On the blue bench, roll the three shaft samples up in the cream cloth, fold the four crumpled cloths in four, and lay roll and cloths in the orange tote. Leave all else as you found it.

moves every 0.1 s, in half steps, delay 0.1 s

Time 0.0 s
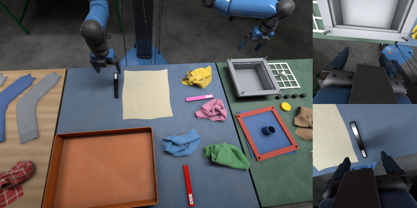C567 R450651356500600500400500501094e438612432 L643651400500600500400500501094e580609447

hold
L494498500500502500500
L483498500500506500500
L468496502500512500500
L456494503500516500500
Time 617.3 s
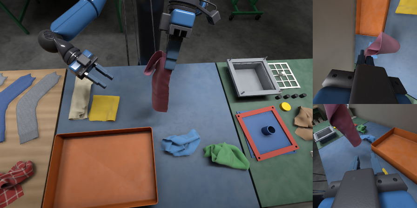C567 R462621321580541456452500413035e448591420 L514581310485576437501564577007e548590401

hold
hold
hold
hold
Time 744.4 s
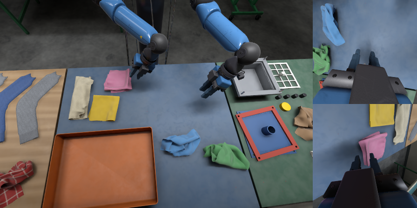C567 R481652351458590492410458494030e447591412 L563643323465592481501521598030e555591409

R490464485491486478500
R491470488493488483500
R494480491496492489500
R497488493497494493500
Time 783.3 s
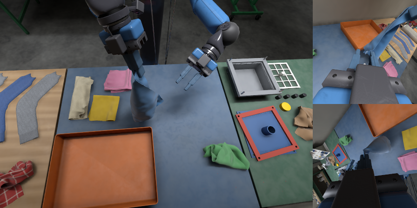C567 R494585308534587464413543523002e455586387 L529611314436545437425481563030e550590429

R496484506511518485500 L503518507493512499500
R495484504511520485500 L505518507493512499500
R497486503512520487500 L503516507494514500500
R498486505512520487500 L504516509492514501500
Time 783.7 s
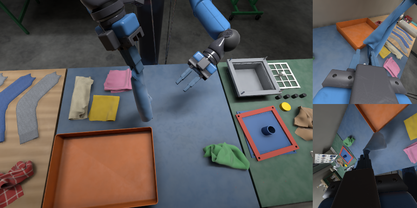C567 R493582309538586466422550539002e454586385 L530615315431542442431486571030e550590427

R498488505511518485500 L506522515489516500500
R496490506510518483500 L506528521488520498500
R496492506510518481500 L507530523488520498500
R496492506510518483500 L507528523488520498500
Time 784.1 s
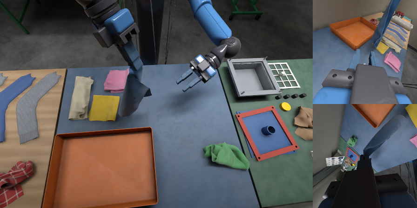C567 R492580310545583468437555555002e452586385 L531622319422537449443493582030e549590424

R496494506509516486500 L506526521488518498500
R497494503507512486500 L507522517491516499500
R499496503504508490500 L505516513494512500500
R499498503504506494500 L504510509496508500500
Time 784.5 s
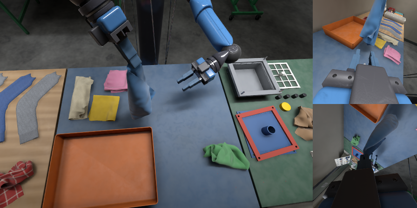C567 R492578311550580468449557564002e451586386 L533626323417534456453499588030e550591421

hold
hold
hold
hold
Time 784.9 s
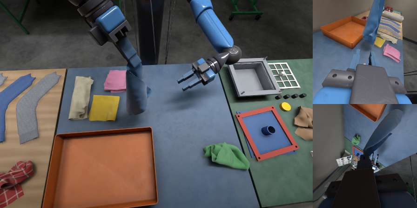C567 R492578311550580468450557565002e451586386 L533627324416534457454500589030e550591420

hold
hold
hold
R500498500
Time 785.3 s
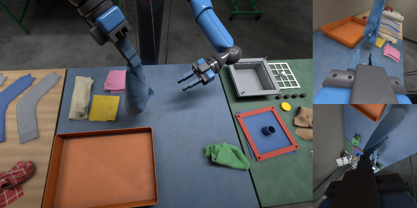C567 R492578311550580468450557565002e451586386 L533627324416534457454500589030e550591420

hold
hold
hold
hold
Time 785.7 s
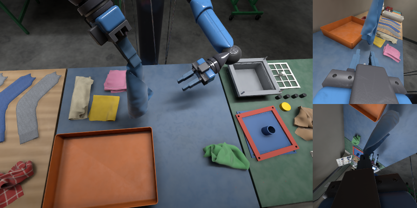C567 R492578311550580468450557565002e451586386 L533627324416534457454500589030e550591420

hold
hold
hold
hold
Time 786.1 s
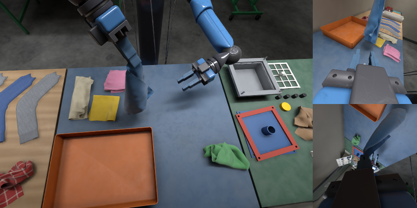C567 R492578311550580468450557565002e451586386 L533627324416534457454500589030e550591420

hold
hold
hold
hold
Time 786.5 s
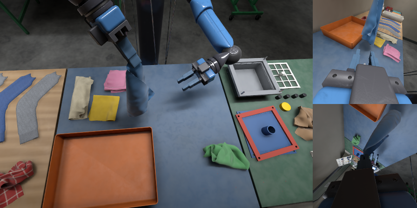C567 R492578311550580468450557565002e451586386 L533627324416534457454500589030e550591420

hold
hold
hold
hold
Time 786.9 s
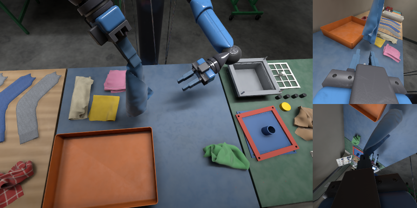C567 R492578311550580468450557565002e451586386 L533627324416534457454500589030e550591420

hold
hold
hold
hold
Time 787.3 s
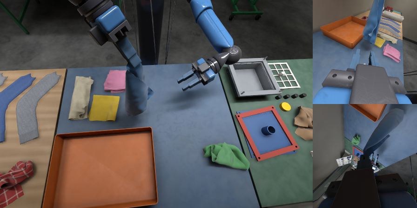C567 R492578311550580468450557565002e451586386 L533627324416534457454500589030e550591420

hold
hold
hold
hold
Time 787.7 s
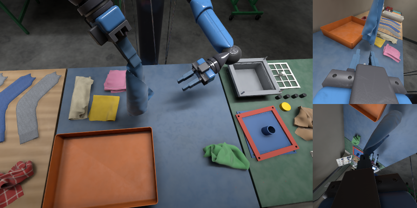C567 R492578311550580468450557565002e451586386 L533627324416534457454500589030e550591420

hold
hold
hold
hold
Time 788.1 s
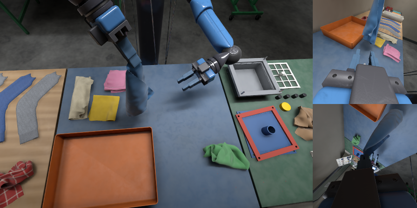C567 R492578311550580468450557565002e451586386 L533627324416534457454500589030e550591420

hold
hold
hold
hold
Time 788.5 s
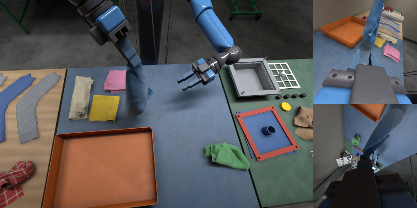C567 R492578311550580468450557565002e451586386 L533627324416534457454500589030e550591420

hold
hold
hold
hold
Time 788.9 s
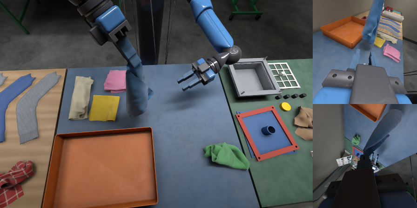C567 R492578311550580468450557565002e451586386 L533627324416534457454500589030e550591420

hold
hold
hold
hold
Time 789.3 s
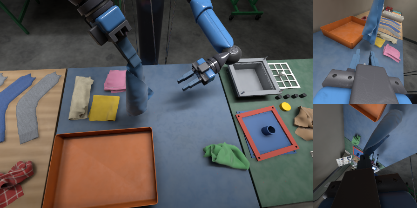C567 R492578311550580468450557565002e451586386 L533627324416534457454500589030e550591420

hold
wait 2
L498500501
L496500500496502500500
L491500499493502499500
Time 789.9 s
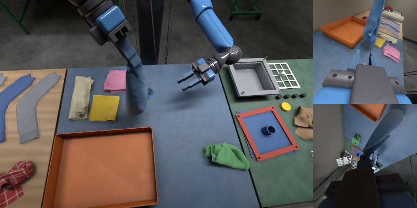C567 R492578311550580468450557565002e451586386 L533627324416534457454500589030e550591420

L488500498491502499500
L486502497487502501500
L483502496485502500500
L481500495482504499500
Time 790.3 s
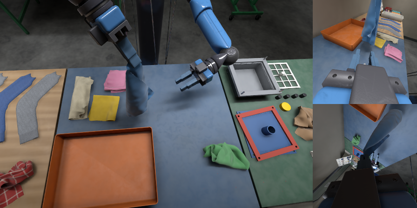C567 R492578311550580468450557565002e451586386 L531627323416531456456507590030e550591421

L478500494480506499500
L476502494478506500500
L476502494478504498500
R500500500 L474502495478504498500
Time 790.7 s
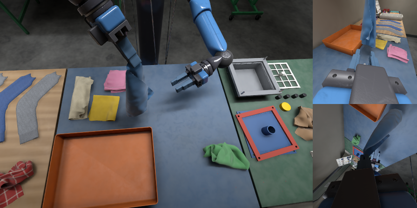C567 R492578311550580468450557565002e451586386 L525628322414524455460522589030e551591421

L477500496478504500500
L477500496478504500500
L476502494478504500500
L476502494478506500500
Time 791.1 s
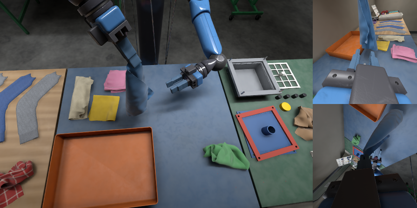C567 R492578311550580468450557565002e451586386 L520628321413517454463537585030e551591420

L476500494480504497500
L473500491482504499500
L468504491485504500500
L470504488491502499500
